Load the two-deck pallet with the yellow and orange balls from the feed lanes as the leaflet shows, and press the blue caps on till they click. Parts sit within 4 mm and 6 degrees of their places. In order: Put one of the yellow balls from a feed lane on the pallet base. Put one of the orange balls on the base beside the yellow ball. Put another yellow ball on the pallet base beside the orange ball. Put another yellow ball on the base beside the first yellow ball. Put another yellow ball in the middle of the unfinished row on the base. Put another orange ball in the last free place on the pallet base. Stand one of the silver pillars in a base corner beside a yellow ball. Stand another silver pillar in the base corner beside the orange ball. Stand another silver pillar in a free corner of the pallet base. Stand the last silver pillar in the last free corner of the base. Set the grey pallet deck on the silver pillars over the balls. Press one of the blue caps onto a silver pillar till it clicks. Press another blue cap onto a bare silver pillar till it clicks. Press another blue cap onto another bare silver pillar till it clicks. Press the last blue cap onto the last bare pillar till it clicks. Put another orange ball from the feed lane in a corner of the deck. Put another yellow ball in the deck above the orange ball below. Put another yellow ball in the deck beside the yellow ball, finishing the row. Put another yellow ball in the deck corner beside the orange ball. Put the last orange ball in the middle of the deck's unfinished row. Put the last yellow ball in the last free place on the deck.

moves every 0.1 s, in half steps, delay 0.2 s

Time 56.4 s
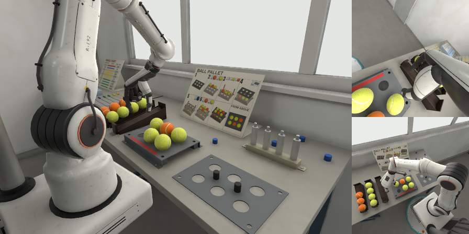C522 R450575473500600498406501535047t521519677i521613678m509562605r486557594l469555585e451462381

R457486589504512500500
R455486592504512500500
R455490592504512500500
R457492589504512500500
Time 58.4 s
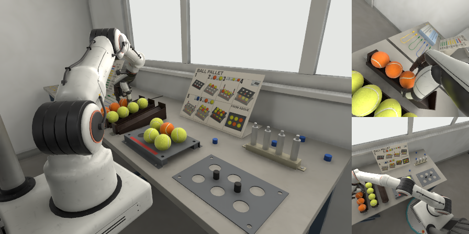C522 R413591546500600499423501563047t521519677i521613678m509562605r486557594l469555585e440504429

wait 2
R499498497
Rt500507500i500494500
Rt500512500i500489500
Rt500504500i500497500l501500499
Rt501505499i501497500m500500497r500500497l501501497
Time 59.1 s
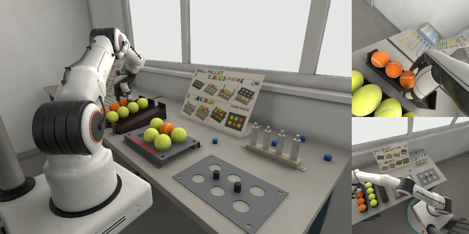C522 R413591546500600499423500563042t521523677i521610678m509562605r486557594l469555585e440503429

Rt501508498i501493499m500499495r500500496l501501496
Rt501508499r500500496l501501496
R499488497t501510499i501489499m500500495r500500496l501501496
R499474497t500510499m500500495r500500496l501501497
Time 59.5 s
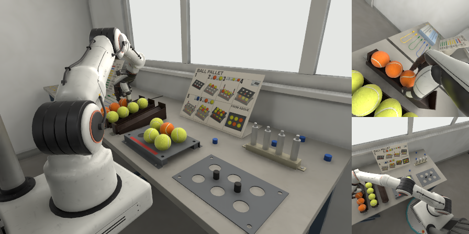C522 R413591546500600499423500563038t521526676i522608678m509562601r486557590l470556581e440503429

R504454490500498500500t500510499m500500496r500501496l500501497
R508438479500496500500m500500496r500501496l500500497
R518434459500492500500m500500496r500501496l500501497
R528440433500490500500m500500496r500501496l500501497
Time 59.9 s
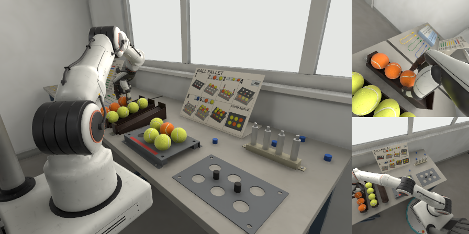C522 R413586545500600499422500563036t521527676i522606678m509562596r486557586l470557577e441501428

R537456414498488499500m500501496r499501497l500501497
R542474406498486499500
R542492402497486501500t501510499i501490499m500502498r499502498l500501499
R544500398496484500500
